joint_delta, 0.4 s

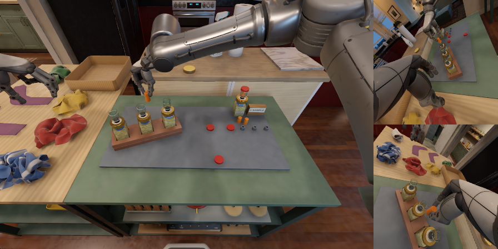R joints 107 31 -93 96 87 -40 38, 635 157 262, -2 -1 -100, 55 84 -2, 6, tips 16 34 134, 17 65 136, 7 47 72, -11 44 64. L joints 38 96 -22 102 124 -73 -38, 545 481 305, 0 0 -100, -54 84 0, 67, tips 12 -9 134, 25 -93 136, 7 -93 135, -11 -43 71. Torso joints 680. Base. Head 0 46. Camera 136 3 600, 69 0 -72, 0 -100 0

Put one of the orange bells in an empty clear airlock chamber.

R523377514411493487549494t501505499i501495499m500500500r500500500 L500500500501500501501501t500500500i500499500m499499500r500499500 B500500500
